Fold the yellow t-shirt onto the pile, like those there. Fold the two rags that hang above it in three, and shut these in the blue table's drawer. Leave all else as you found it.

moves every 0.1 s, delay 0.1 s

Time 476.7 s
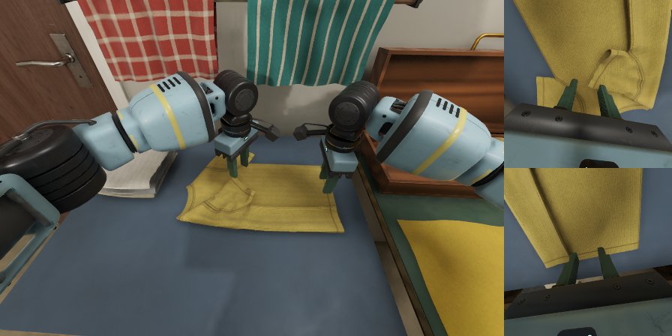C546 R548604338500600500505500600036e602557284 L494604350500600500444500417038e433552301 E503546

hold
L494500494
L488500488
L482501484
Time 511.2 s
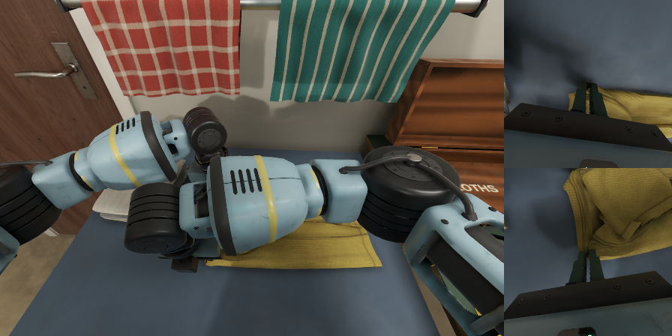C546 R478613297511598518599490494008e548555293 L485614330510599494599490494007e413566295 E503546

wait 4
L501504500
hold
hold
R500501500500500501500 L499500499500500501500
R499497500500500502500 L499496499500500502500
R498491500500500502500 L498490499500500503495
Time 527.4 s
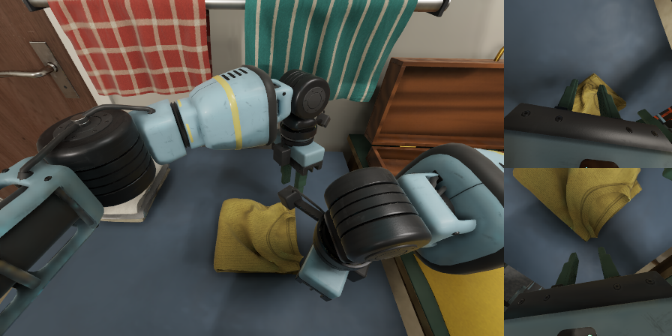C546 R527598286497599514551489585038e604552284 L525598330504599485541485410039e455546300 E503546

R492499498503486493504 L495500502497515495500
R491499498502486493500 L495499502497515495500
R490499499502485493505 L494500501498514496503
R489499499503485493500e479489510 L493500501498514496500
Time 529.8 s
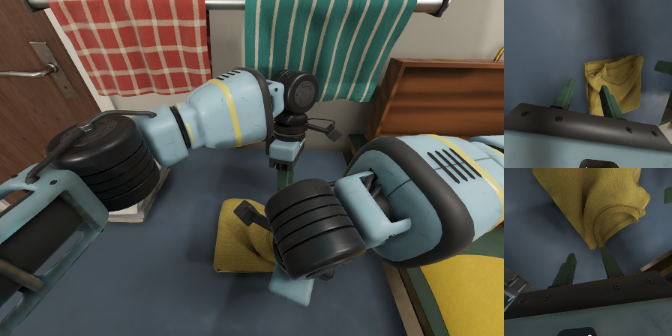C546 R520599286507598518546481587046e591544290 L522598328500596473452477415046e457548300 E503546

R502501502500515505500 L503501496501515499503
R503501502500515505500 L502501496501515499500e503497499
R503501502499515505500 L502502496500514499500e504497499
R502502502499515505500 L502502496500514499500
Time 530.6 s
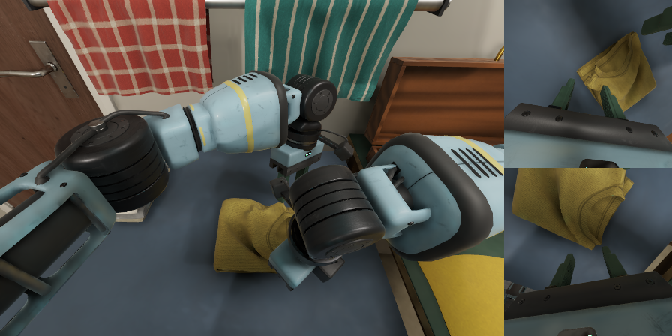C546 R521600288500599514581492559052e598547287 L523599324492597477420480443049e461547299 E503546

R501502503499515505500 L501503497501514498500
R500503503499514505500 L500502497501514499500
R500503502499515505500 L500503497501515499500
R500503502499515505500 L501503497500515499500
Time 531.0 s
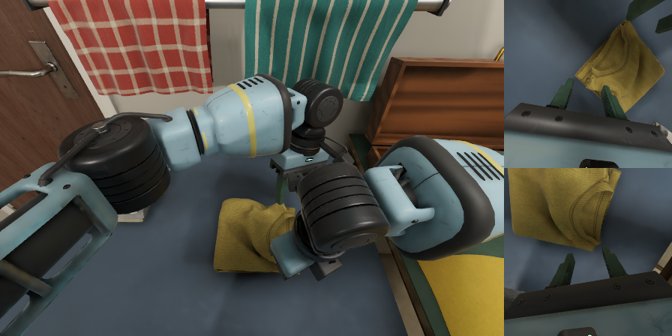C546 R522601289495599513592499539052e601550286 L524600323490597480409483463052e461548299 E503546

R500503503499515505500 L500503498500514499500
R500503503499515505503 L500504498501514499500e499497500
R500503503500515504500 L500504498501515499503
R499504502500515504500 L500503498501515499500
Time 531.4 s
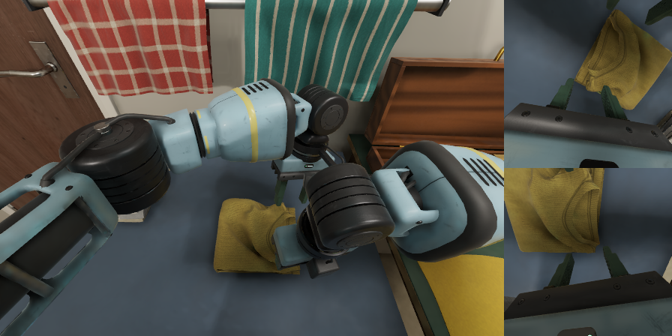C546 R522602291491599514598507516055e603553284 L524602322487598483403484484055e461548299 E503546

R499504502499515505500 L500504498500515499500
R499504503499514505500 L500505498500514499500
R499507503499510503500 L500507497500510499500
R499510502500505502500 L498509498500505499500
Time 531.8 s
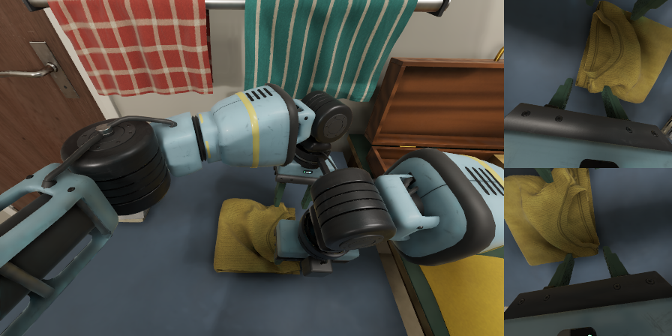C546 R521605292488598514599513496055e605557283 L524605321485598486401486504055e460549299 E503546

R499512502500502501500 L498512498
R498513502 L498514498
R498511501 L498511499
R499508501 L499508499
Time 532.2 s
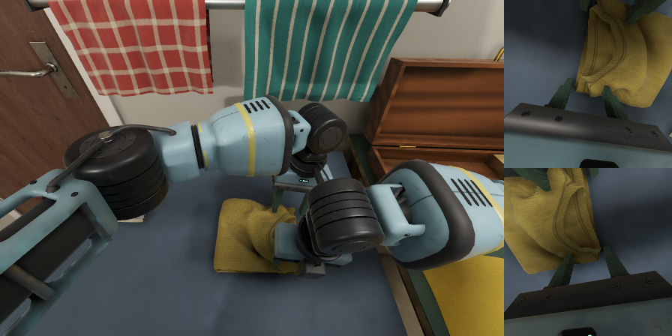C546 R520610293487598515599514494055e604560282 L523610320486598487401486505055e459552299 E503546

L500504499
R500501500
hold
hold
R499502500 L499502500
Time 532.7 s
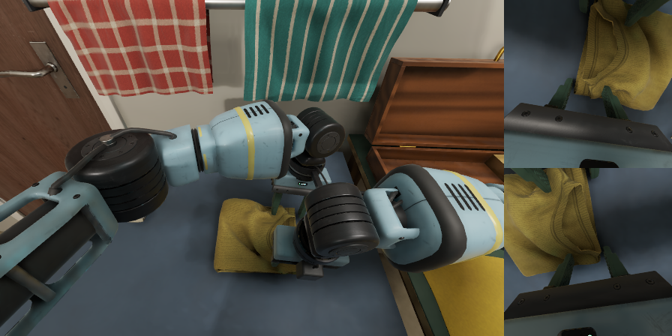C546 R520611293487598515599514494055e604561282 L523611320486598487401486505055e459552299 E503546

R497505501 L497505500
R497506501 L497507500
R498504500 L498505500
R499503500 L499504500
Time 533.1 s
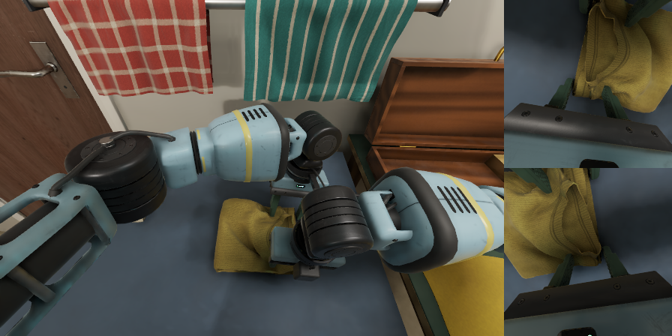C546 R519613293487598515599514494055e603562282 L522613320486598487401486505055e458554299 E503546

R500503500
R500503500 L500503500
R500503501
L499503499
hold
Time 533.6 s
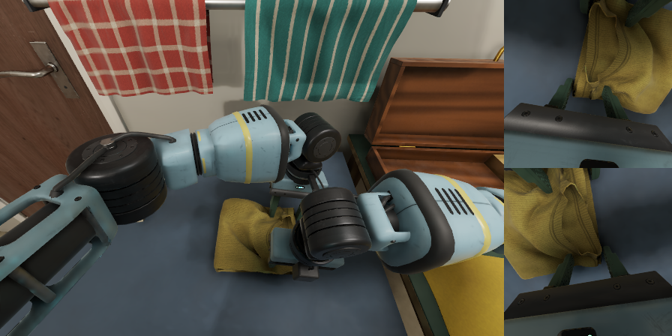C546 R519613293487598515599514494054e603562283 L522613320485598487401486505055e458554299 E503546

hold
L500503500
L500504500
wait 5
R499503501500500500495 L499503500500500500495
L498503500
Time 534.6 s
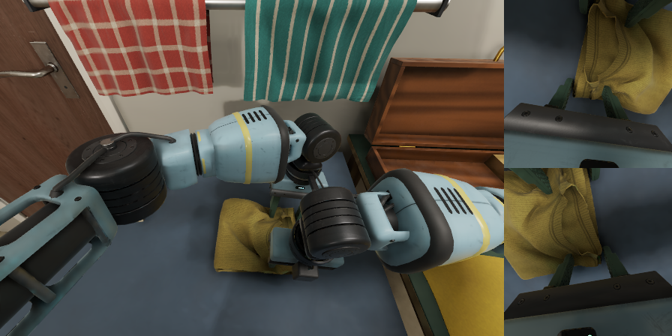C546 R519613293487598514599514494050e603562283 L521613320485598487401485505050e458554299 E503546

R498503500500500501493 L498504500500500499494
R498503500 L498504500
R498503500500500500494 L499503500499500499494
R497503500 L498504500
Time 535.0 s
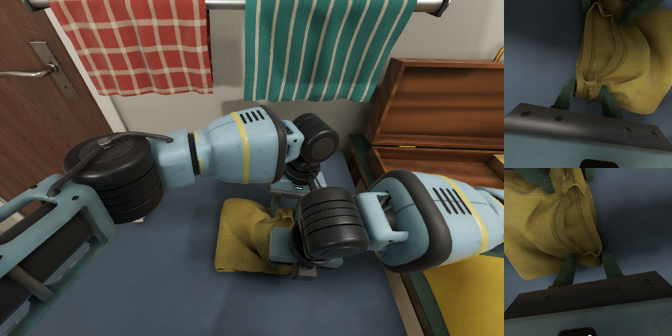C545 R518613293487598515599514494039e603563283 L521613320485598487401486505040e457554299 E503546

R498503500500500500494 L498504500500500500493
R498503500
R499504500500500499494 L499504500500500499494
R499504500
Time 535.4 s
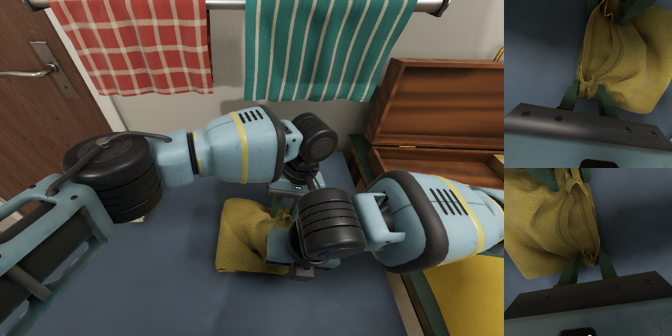C545 R517613293486598516599515494029e602563283 L520613320485598487401486505028e456554299 E503546

R499504500499500499493 L499504501499500499493
R499503500 L498504501
R500504500499500499493 L498505500500500499493
R499504500 L498504500
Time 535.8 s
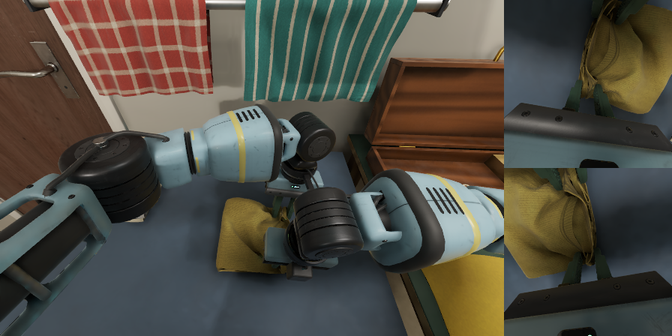C545 R517613293486598515599515494018e601563284 L519613320485598487401486505018e455554300 E503546

R499504500500500499493 L499504501500500500493
R499504500 L498504501
R499504500499500500493 L498504500500500500493
R498504500 L497504501
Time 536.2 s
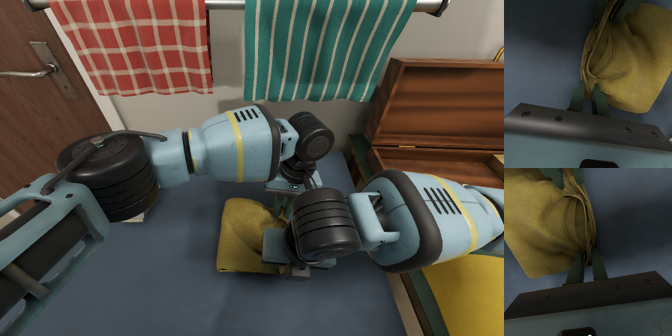C545 R516613293486598515599515494011e600563284 L519613320485598487401486505010e455554300 E503546

R498505500499500499494 L497504501500500500495
R498504500500500499494 L497504501500500500495
R499504499499500500495 L498504501500500500495
R500504499499500500500 L499504500500500500495
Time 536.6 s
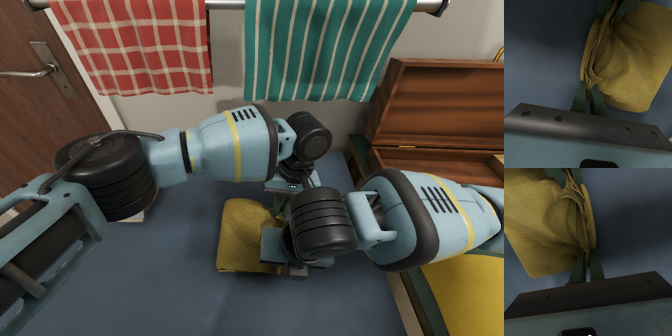C546 R515613293486598516599515495008e600563284 L518613320485598487401486505008e454554300 E503546

L499504500
hold
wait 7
R500499499499500499500 L498499501499500499500
R499495499499500498500 L498494501
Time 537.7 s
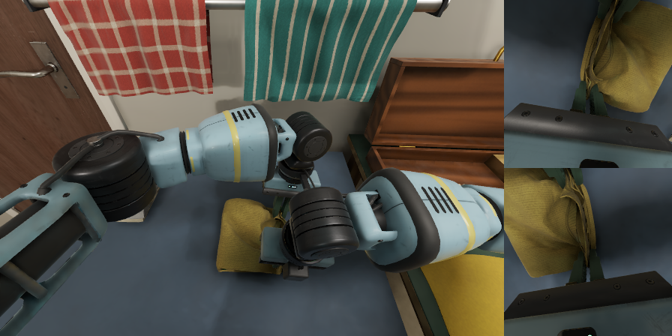C546 R515612293486598516599515495008e599562285 L518613320486598487401486505008e453554300 E503546

R498489500499500497500 L497489501499501498500
R497484501499500496500 L496484500499501497500
R496482501500500496500 L496481500499500497500
R495482500500500496500 L495481501499500497500
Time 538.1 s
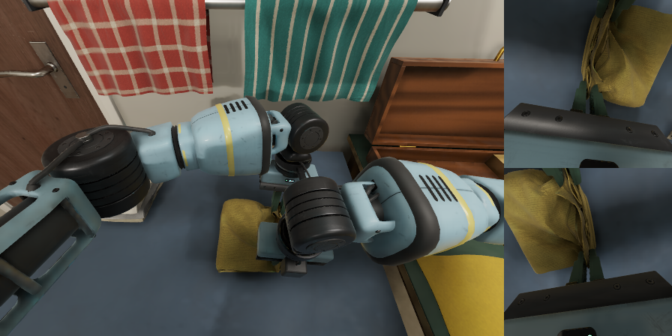C546 R514606293492599515599509495007e595558287 L516606320489598486401490506008e450551301 E503546

R494482500500500496500 L494482501499500496500
R493482501500500496500 L493482501500500496500
R491483501500500496500 L491483501500500496500
R490484501500500496500 L490484500500500496500
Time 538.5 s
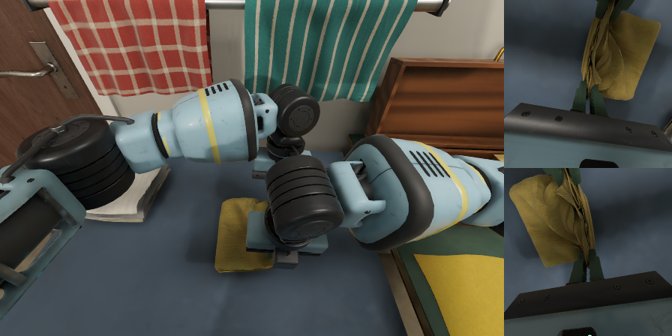C546 R511599293497599514600504495007e588553291 L514599321495599485400495506008e443549302 E503546

R491487501500500497500 L492487500499500497500
R494491501500500498500 L494491500499500498500
R497496500 L497496500500500499500
hold
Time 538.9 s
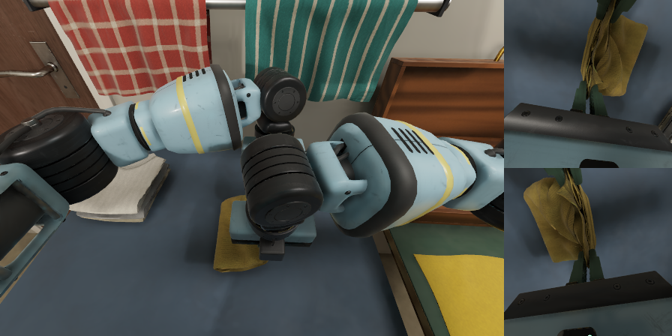C546 R508594294501599514600500495007e583550292 L510594321499599485400500506008e439548302 E503546

hold
hold
hold
R497496500500500499500e496489502 L497496500500499499500e495495500
R494490500500500498500e490481503 L494490500500499498500
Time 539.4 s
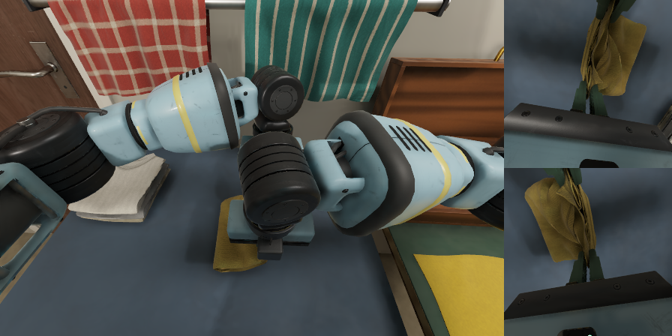C546 R507593293501599514600499495007e582548293 L510593321499599485400500506008e438547302 E503546

R490484499500499498500e486476503 L491484500500499498500
R486481499500499498500e482474503 L488481500500499497500
R484477500500499497500e478467502 L485477499500498497500
R483476500500498496500e476468501 L483476499500498497500
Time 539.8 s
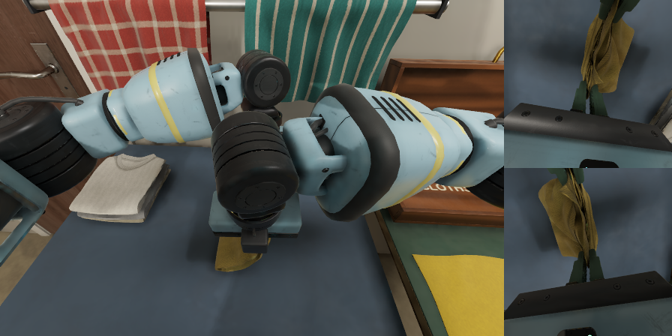C546 R502586294505599514600496496007e575537294 L505586321503599485400504504008e431544302 E503546

R484476499500498497500e478476500 L483476499500498496500
R486478499500498497500e481477498 L483479498499498496500e488497500
R489481501501496497500e484473496 L483481499500496497500e478493496
R492485501501494497500e487480496 L482485499500493497500
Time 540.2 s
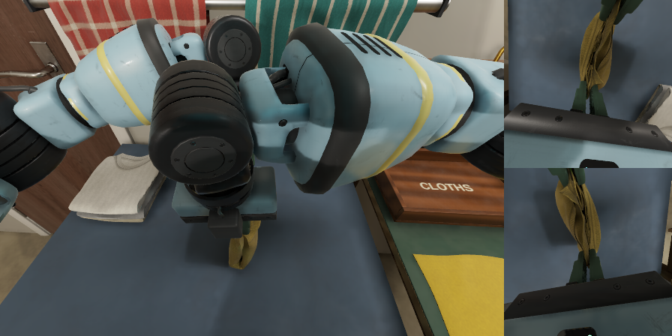C546 R495575293509598515600491500007e567525293 L497575320509598485400509500008e422541301 E503546

R493486500501490497500e491487497 L482486499500490497500
R494486500501487497500 L483487498501487497500
R495488501500486498500 L482488498501485498500
R495489501500485498500e497489497 L481489497500485498500
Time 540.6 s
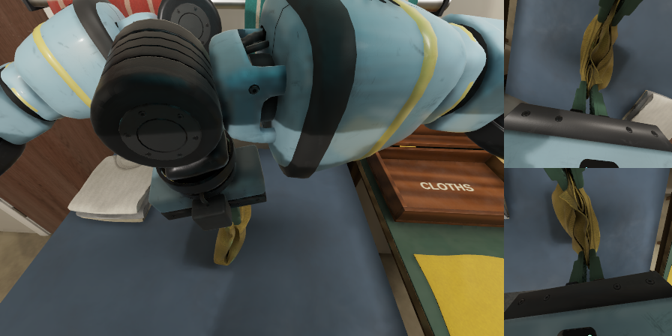C546 R492568293510598518597486521007e563520292 L488569319516598489403514478008e412538298 E503546

R496490501501485497500e497481494 L482490497500485497500
R496490501501485497500e497485495 L482490496501485497500
R496491501501486498500e496492497 L482491496501486498500
R496492501501486498500 L483491496501486498500
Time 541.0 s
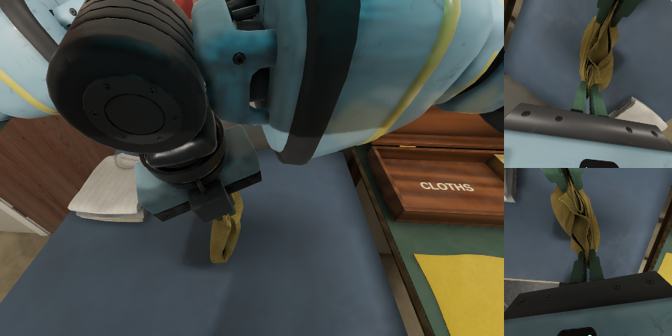C546 R491565294510597522590482539007e562514290 L481565318522597494410518460008e402537294 E503546

R497493501501485498500 L483493496500485498500
R496494501501485498500 L483494496500485498500
R496495501501486497500 L485495496501486498500
R496496502501486497500 L486496496501486498500
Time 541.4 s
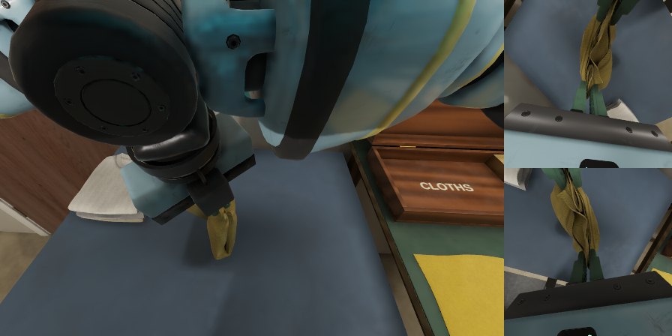C546 R489562294508596525577478560007e561514290 L473562316526597501423522440008e393537289 E503546

R495497502501485499500 L486497496501485498500
R495498502501485499500 L486498496502485499500
R495498503502485499500 L487498496502485499500
R495498504502485499500 L487498496502485499500
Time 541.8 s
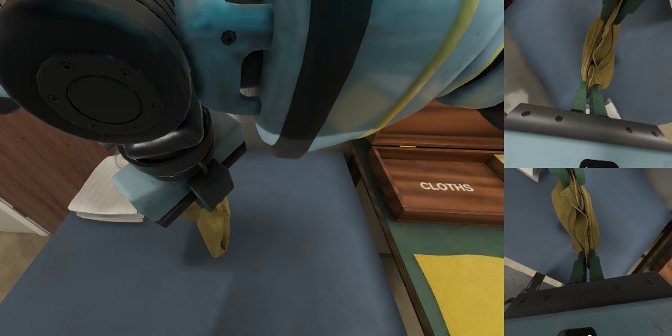C546 R487561295504596529563475574007e561514290 L467561314527596509438525426007e386537284 E503546

R495498505502486499500 L487498496502486499500
R494498506502486499500 L487498495502486499500e488494488
R494498506502485499500 L488498495502485500500
R495498506502485499500 L488498495502485500500
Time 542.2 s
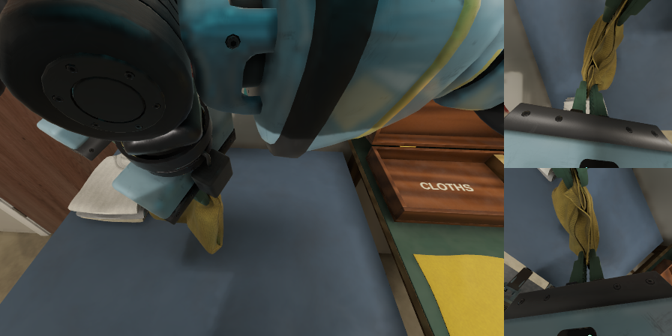C546 R484560298499595532545472585007e561515290 L462560312525595518456528415007e380535279 E503546

R495499507502486499500e503500500 L488499494502486499500
R495499508502486499500e503500500 L489499494502486499500
R494499508502485499500e502503501 L489499494502485499500
R495499508502485499500e503503501 L490499494502485499500
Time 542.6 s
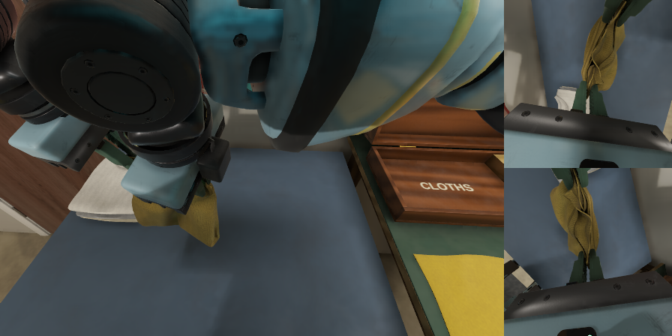C546 R482559301493594534524468592007e562516291 L457559309521594527476531408007e376535274 E503546

R495499508502487499500e504502501 L491499494502487499500
R496499507502489500500 L493499495501489499500
R497500505501492500500 L495500496501491500500
R498500503500494499500 L497500497501494500500
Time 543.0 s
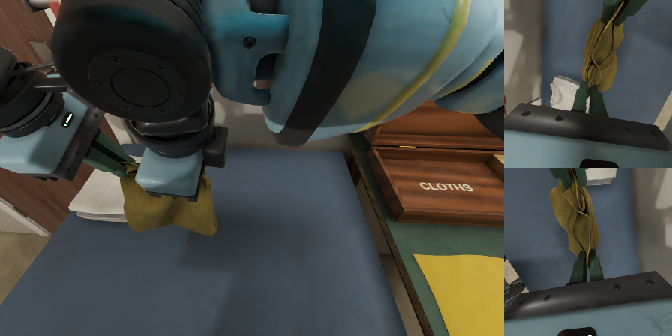C546 R480559304488593535507466594007e563517291 L453559307517593533494534406007e373534271 E503546

R499500502
R499500500500499500500
hold
L500500500
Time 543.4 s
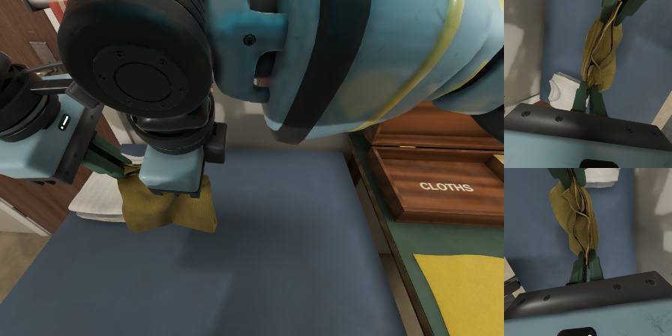C546 R480559305487593535505466594007e563517291 L453559307517593533495534406007e373534271 E503546

hold
hold
hold
B500503500
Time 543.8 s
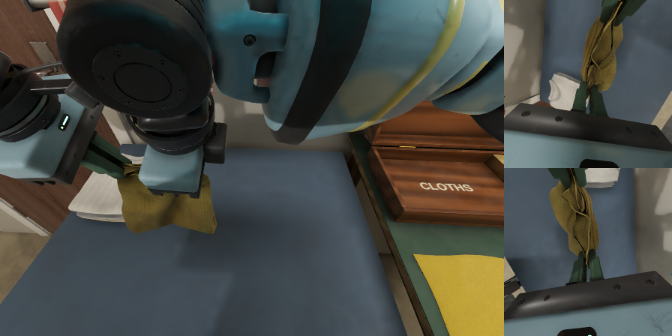C546 R480559304487593535506466594007e563517291 L453559307517593533495534406007e373534271 E503546

B500508500
B500514500
B500519500
B500524500
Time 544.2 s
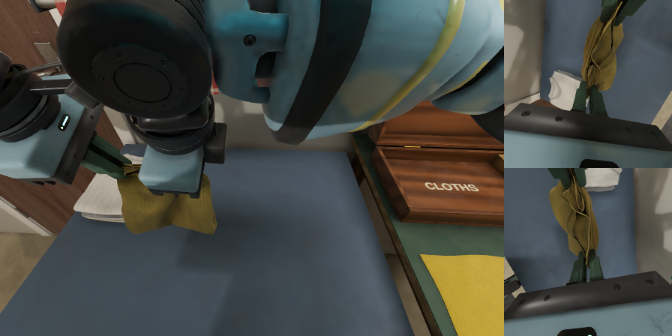C546 R480559304487593535506466594007e563517291 L453559307517593533495534406007e373534271 E503546

B500528500
B500531500
B500533500
B500534500
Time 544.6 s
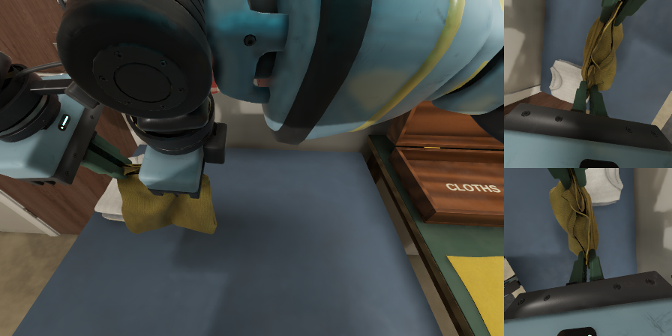C546 R480559304487593535506466594007e563517291 L453559307517593533495534406007e373534271 E503546

B500535500
B500535500
B500533500
B500531500
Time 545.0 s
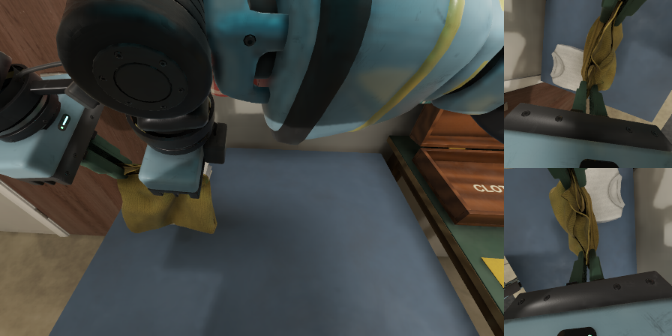C546 R480559304488593535506466594007e565517291 L453559307517593533495534406007e375534271 E503546

B500528500
B500524500
B500520500
L501500500500499500500 B500515500
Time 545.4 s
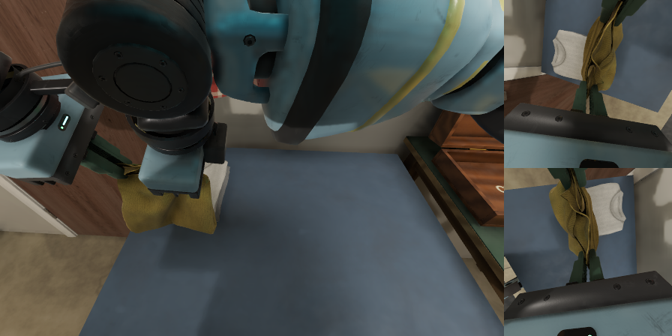C546 R480559304488593535506466594007e563517291 L453559307517593533495534406007e373534271 E503546

B500509500
hold
hold
hold
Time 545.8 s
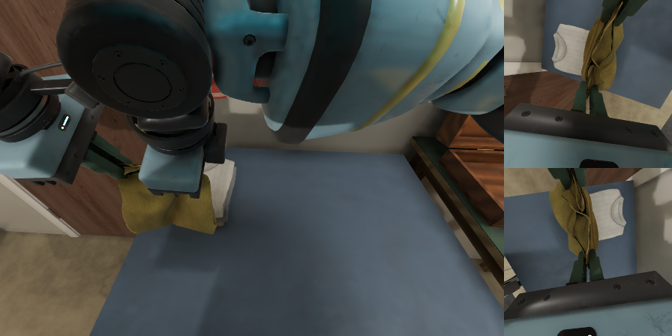C546 R480559304488593535506466594007e563517291 L453559307517593533495534406007e373534271 E503546

hold
hold
hold
hold
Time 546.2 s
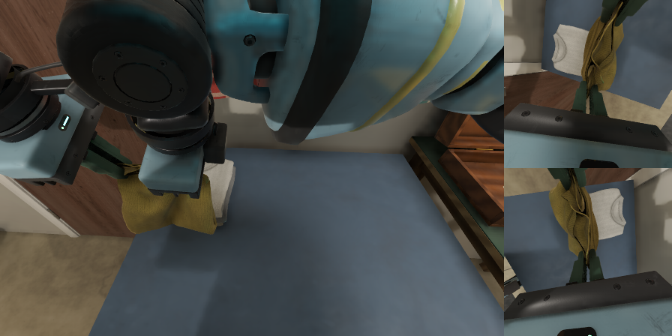C546 R480559304487593535506466594007e563517291 L453559307517593533495534406007e373534271 E503546

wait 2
R500500503 L500500503
R500500506 L500500507
R500501510501500500500 L500501510501500500500
R499501514 L499501513
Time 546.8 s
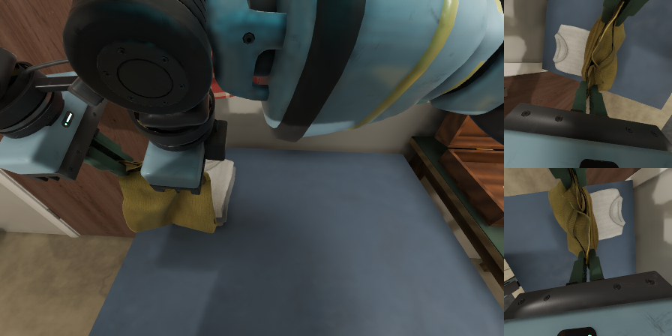C546 R480560308488593535506465594007e563518291 L453560310517593534495535406007e374534272 E503546

R499502516501499500500 L499502516501500500500
R499503516 L500503517
R500503516501500501500 L500504516502500500500
R500504515502500501500 L499504515
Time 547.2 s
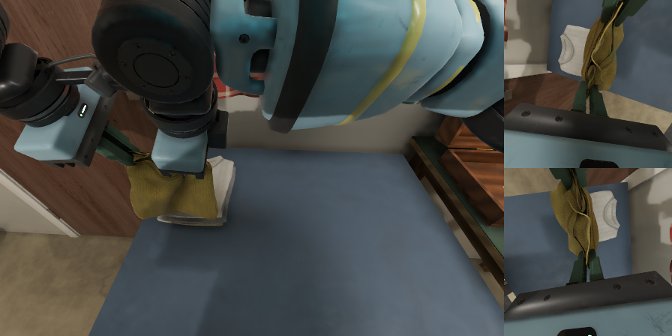C546 R480561314487592536505464593007e563520292 L453561317517592535495536407007e375536273 E503546

R500506514502500500500 L500505514502500500500
R500508513502500500500 L500507513502500500500
R500511511502500500500 L500511511502500500500
R501513510503499500500 L500514511502500500500
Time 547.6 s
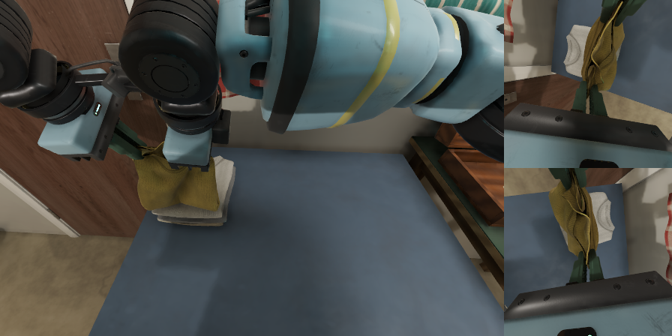C546 R480564320487591539506462592007e563522293 L453564322517591537494539408007e375538274 E503546

R501513511503499500500 L500514511503500500500
R500512512502500500500 L501511512
R501509514502500500500e499503501 L501509513502499500500
R501508515502500500500e500500500 L501508515502499499500
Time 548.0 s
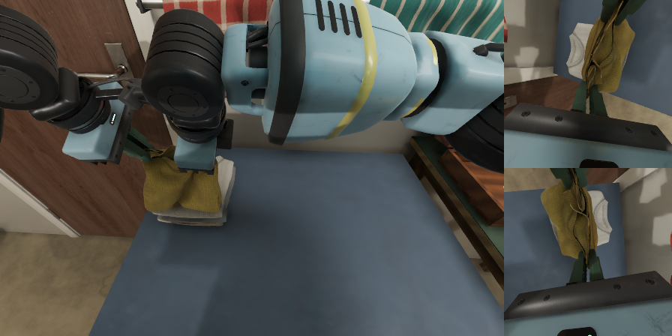C546 R480570325487590542505458591007e564525293 L453570328517590540495541409007e376541275 E503546

R501507516502500500500e499504501 L501507516502500499500
R500507516502500500500e498505501 L501507516502500500500
R500506516502500500500 L500506517503500500500e504502504
R501508515502500499500 L501508515502500500500e504502504
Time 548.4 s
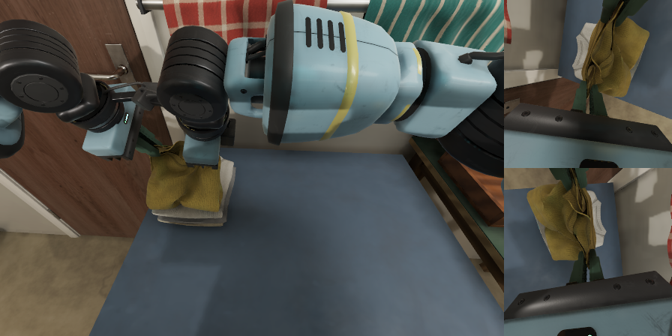C546 R480573332487589544505456590007e563526293 L454573335517589543495544410007e378542277 E503546

R501507514 L501507514
R501510513 L501511513
R500511513 L500512513
R500512512499499501500 L500512512
